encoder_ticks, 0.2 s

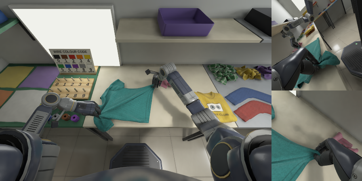R joints 28 45 -57 76 30 -80 30, 562 -138 798, -26 9 -96, 97 0 -26, 0, tips 17 47 121, 21 59 126, 4 55 124, -13 53 122, -28 54 109. L joints 98 50 -98 100 99 -84 -84, 325 239 819, 2 -22 -97, -6 97 -22, 0, tips 10 -40 124, 17 -51 126, 4 -53 127, -13 -47 122, -28 -49 109. Torso joints 550. Base. Head 0 55. Camera 105 1 1401, 57 0 -82, 0 -100 0
2365,2556,1405,2912,2392,1139,2393,0,17,47,121,21,59,126,4,55,124,-13,53,122,-28,54,109,3161,2615,938,3188,3172,1094,1090,0,10,-40,124,17,-51,126,4,-53,127,-13,-47,122,-28,-49,109,550,0,0,2048,2049,2672

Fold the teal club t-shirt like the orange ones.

2364,2556,1405,2911,2392,1139,2393,0,19,64,113,20,42,119,4,52,122,-13,53,122,-28,54,109,3190,2586,939,3116,3222,1059,1010,0,18,-65,115,19,-36,120,5,-44,122,-13,-48,122,-28,-49,109,550,0,0,2048,2049,2672
